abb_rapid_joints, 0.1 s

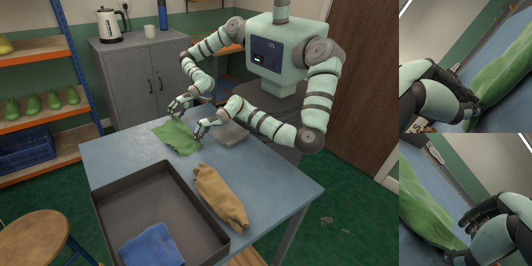R joints 50 48 -67 124 16 -95 112, 507 -110 34, 50 0 -87, 86 9 50, 35, tips 13 15 104, 17 63 105, 3 63 105. L joints 45 38 -62 120 12 -96 106, 507 79 26, 50 -1 -87, -86 7 -50, 0, tips 14 -33 105, 18 -43 106, 5 -41 104. Torso joints 201. Base. Camera 858 672 576, -41 -68 -60, -85 52 -1
T_ROB_R: MoveAbsJ [50.2,47.6,-66.8,123.9,15.8,-95.4,111.9], vmax, fine, tool0;
T_ROB_R: g_MoveTo 34.9;
T_ROB_R: Set_thumb [12.6,15.5,104.4];
T_ROB_R: Set_index [17.5,62.9,105.4];
T_ROB_R: Set_middle [3.2,63.1,105.2];
T_ROB_L: MoveAbsJ [45.2,38.4,-61.8,119.9,12.0,-96.3,106.2], vmax, fine, tool0;
T_ROB_L: g_MoveTo 0.0;
T_ROB_L: Set_thumb [13.9,-32.8,104.9];
T_ROB_L: Set_index [17.9,-43.3,105.9];
T_ROB_L: Set_middle [4.7,-41.1,104.1];
Set_torso [201.4];
Set_base [0.0,0.0,0.0];

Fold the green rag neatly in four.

T_ROB_R: MoveAbsJ [49.0,47.8,-66.6,125.7,15.5,-96.8,112.1], vmax, fine, tool0;
T_ROB_R: g_MoveTo 35.1;
T_ROB_R: Set_thumb [13.1,15.0,103.9];
T_ROB_R: Set_index [17.3,62.6,105.5];
T_ROB_R: Set_middle [3.2,63.2,105.2];
T_ROB_L: Set_thumb [15.9,-60.6,91.0];
T_ROB_L: Set_index [15.5,-23.6,95.6];
T_ROB_L: Set_middle [3.7,-34.6,100.9];
Set_base [0.0,-0.2,0.0];
